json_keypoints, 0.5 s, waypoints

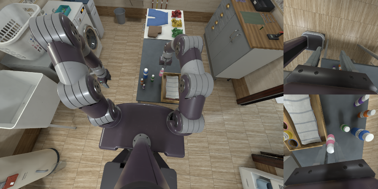R 537 -133 1006, 0 0 -100, 0 100 0, 24. L 326 303 1051, 0 0 -100, 100 -1 0, 60. Base. Camera -1 6 1712, 36 3 -93, 9 -100 0
{"right": {"points": [537.7, -133.0, 1126.4, 537.4, -155.1, 1006.5, 537.4, -111.4, 1006.4]}, "left": {"points": [325.5, 302.2, 1171.5, 365.8, 302.2, 1051.5, 285.4, 302.8, 1051.4]}, "base": [0.0, 0.0, 0.000]}

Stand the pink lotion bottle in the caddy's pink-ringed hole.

{"right": {"points": [456.3, -317.8, 1126.9, 455.6, -339.0, 1007.0, 455.6, -297.8, 1006.8]}, "left": {"points": [325.3, 301.3, 1171.8, 365.6, 301.4, 1051.8, 285.2, 302.0, 1051.7]}, "base": [0.0, 0.2, 0.000]}
